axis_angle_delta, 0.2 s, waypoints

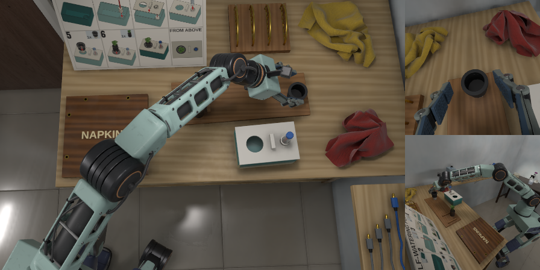R 778 -327 117, 39 -59 -71, -83 -56 1, 78. Base. Camera 318 -257 1105, 22 10 -97, 42 -91 0

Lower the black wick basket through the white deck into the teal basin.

position: 0.5 -0.8 -1.2; rotation: -0.34 -0.77 0.55 0.1
base: 0.0 0.0 0.0
